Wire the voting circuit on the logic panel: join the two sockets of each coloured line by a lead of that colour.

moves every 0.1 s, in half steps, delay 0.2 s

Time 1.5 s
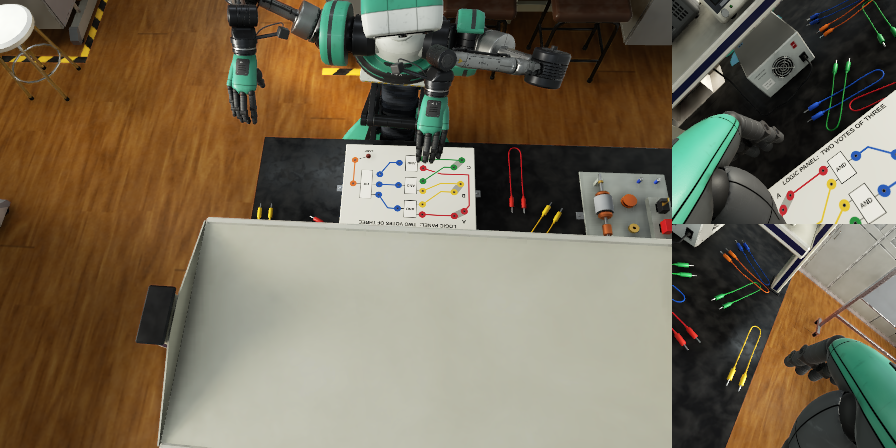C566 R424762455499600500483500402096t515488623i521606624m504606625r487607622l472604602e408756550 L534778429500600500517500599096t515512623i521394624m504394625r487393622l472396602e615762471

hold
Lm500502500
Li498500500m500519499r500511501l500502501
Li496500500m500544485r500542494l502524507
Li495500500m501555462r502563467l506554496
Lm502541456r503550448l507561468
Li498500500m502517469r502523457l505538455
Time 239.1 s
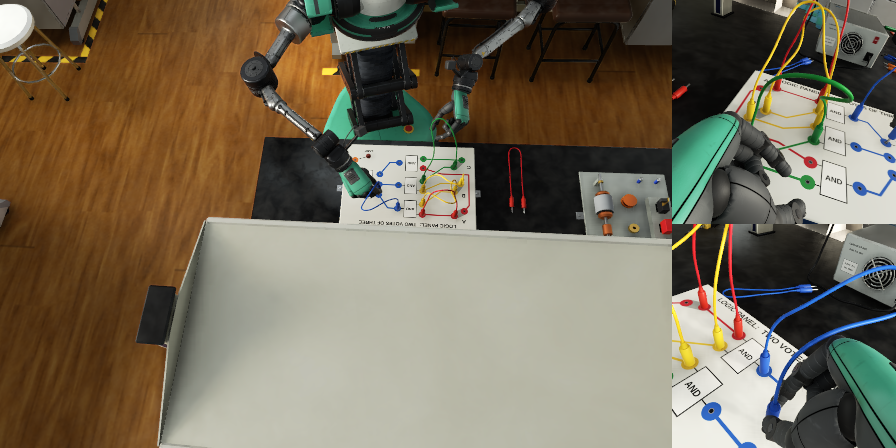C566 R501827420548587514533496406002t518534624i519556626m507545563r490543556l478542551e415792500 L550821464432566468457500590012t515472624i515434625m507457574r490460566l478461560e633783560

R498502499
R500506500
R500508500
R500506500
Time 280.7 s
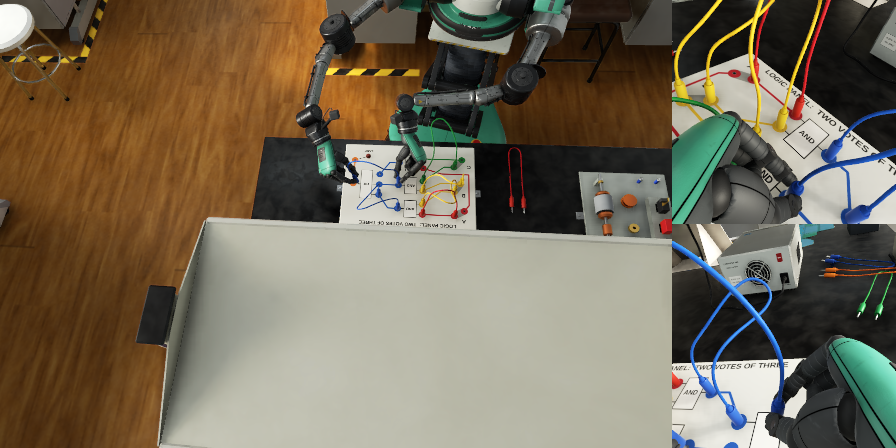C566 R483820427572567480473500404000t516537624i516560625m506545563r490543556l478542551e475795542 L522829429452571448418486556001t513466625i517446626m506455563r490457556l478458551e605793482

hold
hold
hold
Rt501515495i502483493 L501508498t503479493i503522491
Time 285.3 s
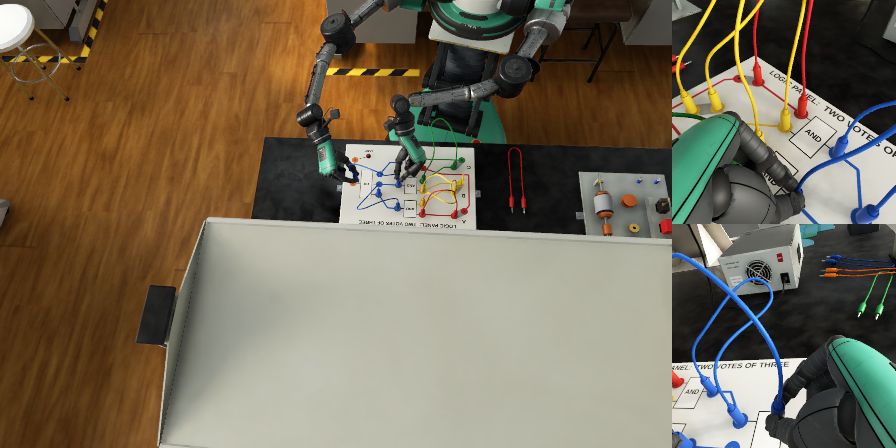C566 R483820428572567480473500404000t516537624i516559625m506545563r490543556l478542551e475795542 L522829429461582457417489554000t516466625i517451625m506456567r490458559l479459553e600788485

Lt500507499i498480501m500500505r499500504
Li499487498m500500503l500500502
Li500497499r500500502
Ll500500501
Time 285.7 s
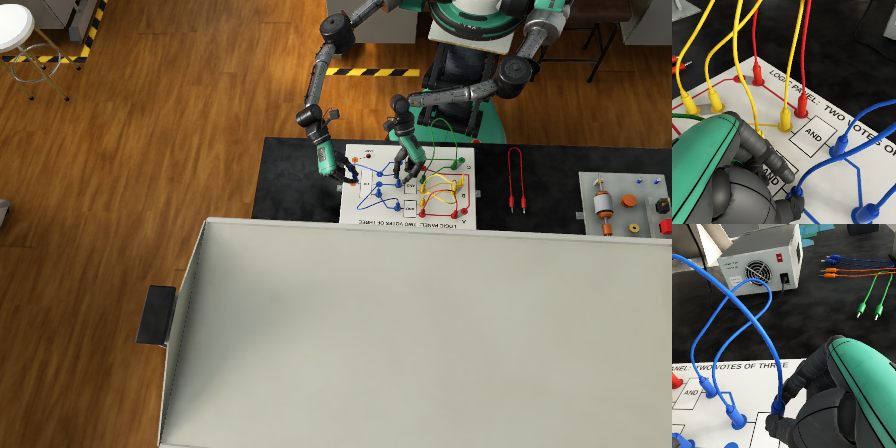C566 R483820427572567480473500404000t516537624i516559625m506545563r490543556l478542551e475795542 L522829429462582458417489554008t515470624i515437626m506456573r490459563l479461558e600788485

L503498502t499500500r500501501l500500501
R496498505 L511490511r500501501
R493494509 L515482522t500499500
R489490517 L495488529499506502500e511492493
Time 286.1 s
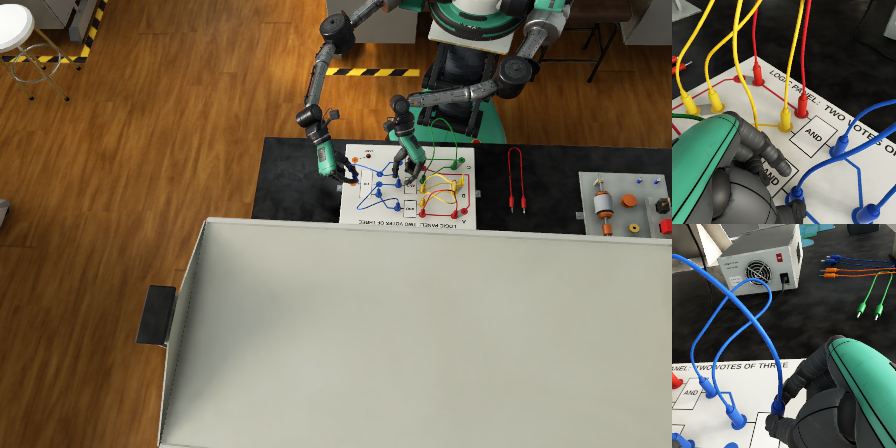C566 R483820427572567480473500404000t516537624i516559625m506545563r490543556l478542551e475795542 L522829429462582458417489554013t515473624i515434626m506457574r490459565l479461559e600788485

R485488522 L462500532498514503500e488494506
R479488527499500502500 L422512531495526503500
R475486531 L399510528492532504500
R470482538502500501500 L413466523488536506500
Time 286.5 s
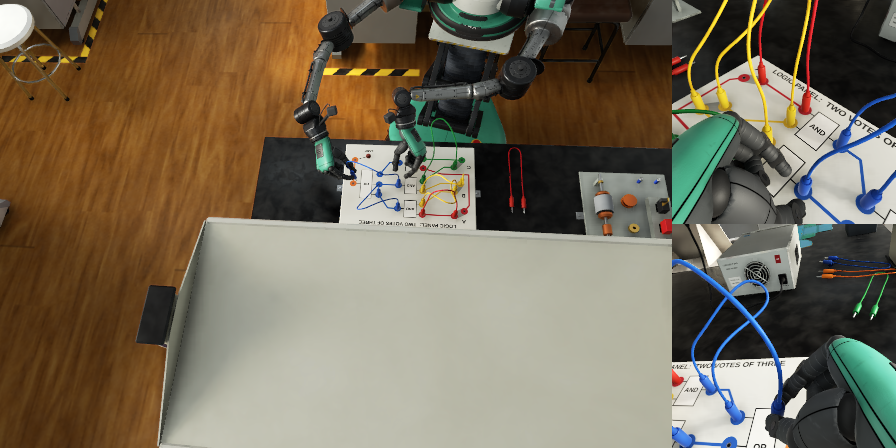C566 R481818430571567480473500404000t516537624i516559625m506545563r490543556l478542551e473794545 L520827434459581459419488558012t515472624i515434626m506457574r490460566l479461559e602787484

R472478539500500503500 L444414522485538506500e508462493
R491476534501500508500 L478378518484536508500e535446474
R516480525500500513500 L495368516482534506500e545442472
R541488507499500517500 L504366511482534506500e552436472
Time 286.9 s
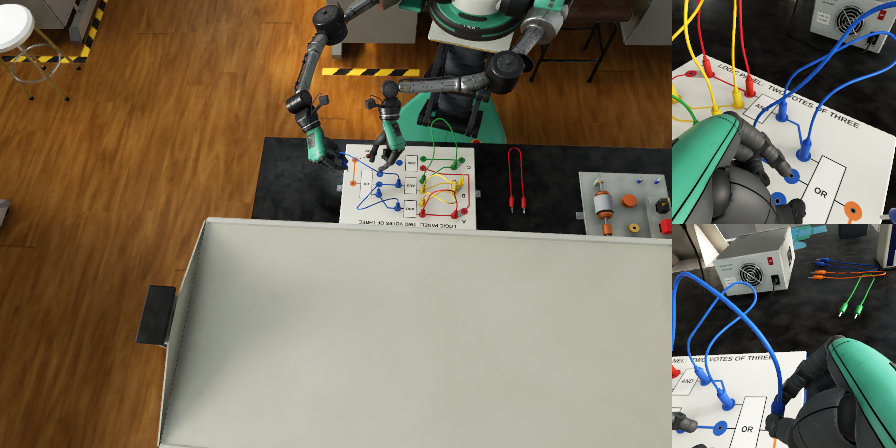C566 R475815438570568479473499404000t516537624i516559625m506545563r490543556l478542551e469793552 L503820439447577465437492577012t515472624i515434626m506457574r490460566l479461559e596784487

R557500489501502518500 L513372506482536504500e559442473
R563506478501502518500 L544392483483538499500e590456467
R563506475501502518500 L576418458485540496500
R560506476501502518500 L604454442488538493500
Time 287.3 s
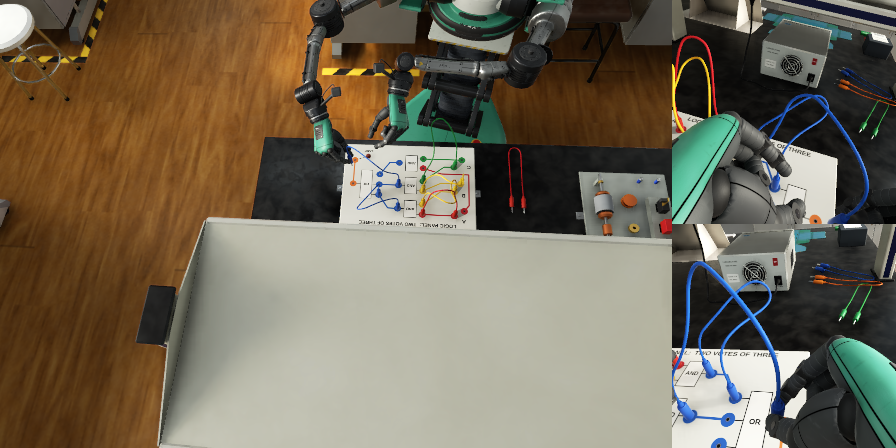C566 R482813440562576479472496404000t515537624i516559625m506545563r490543556l478542551e466791556 L503792442436570470458501591012t515472624i515434626m506457574r490460566l479461559e606772481

R553506478499502517500 L620488439491532493500e642514475
R542512482500500513500 L627518455497524495500e644524489
R532516485499500507500 L629534475503516500500e643530503
R526520490499500504500 L628546496508508506500e639536518
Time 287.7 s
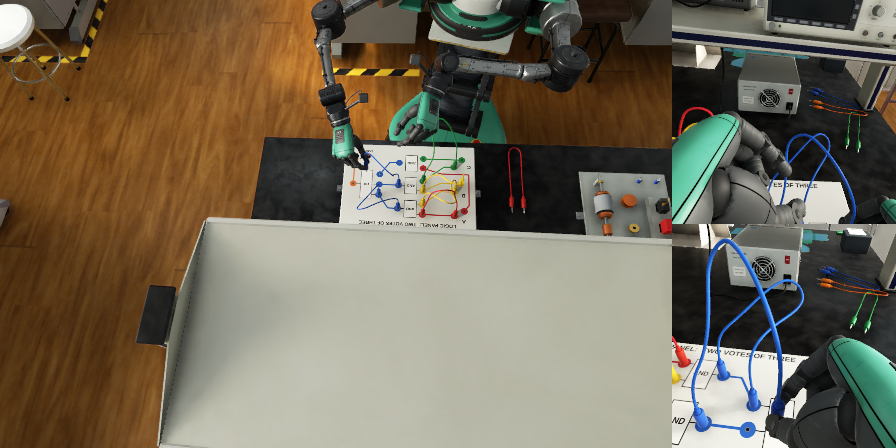C566 R493815434552583478471493404000t515537624i516559625m506545563r490543556l478542551e468789551 L522781432432571480483512598012t515472624i515434626m506457574r490460566l479461559e633770475

R523526493 L623556513511502509500e632540530
R518524494 L609556520514500508500e617534539
R514526496 L595552519514500508500e596528543
R510520497 L571540513511498506500e573518537
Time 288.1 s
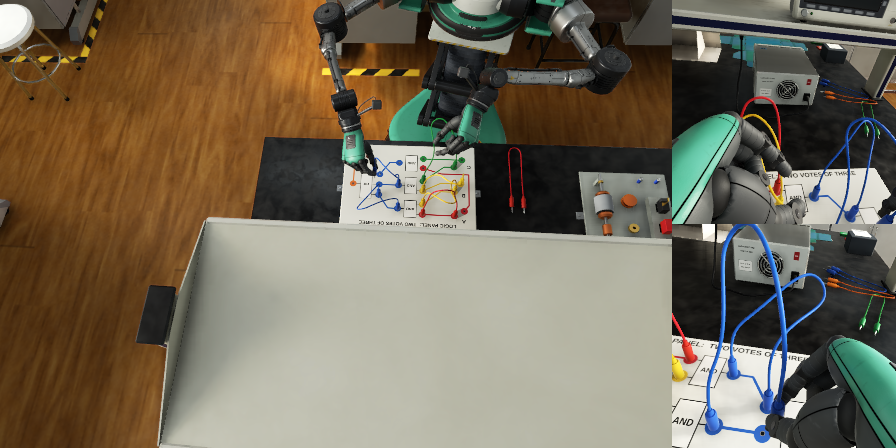C566 R499819432548585479472492404000t515537624i516559625m506545563r490543556l478542551e470790548 L548790431429569487490508599012t515472624i515434626m506457574r490460566l479461559e662777478

R507516498 L548528510508498503500
R504510498 L523516506
L509504502
hold
